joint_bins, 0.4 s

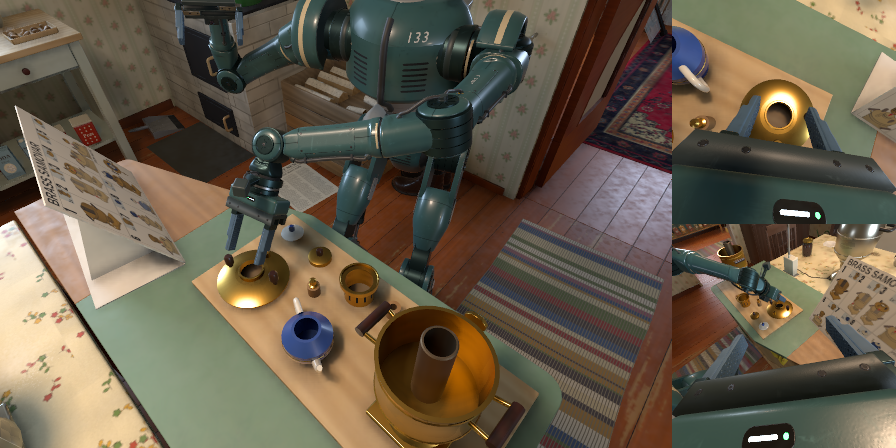R joints 10 58 64 133 -67 103 -3, 286 -346 362, 72 51 -46, 63 -77 13, 110. L joints 92 -2 -102 73 -122 70 81, 585 -91 102, 61 -4 -79, -7 -100 -1, 63. Torso joints 318. Base. Camera 930 323 672, -60 -36 -71, -47 88 -4

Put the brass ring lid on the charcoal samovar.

128 128 128 128 128 128 128 255 125 127 126 125 125 125 129 147 128 128 128 128
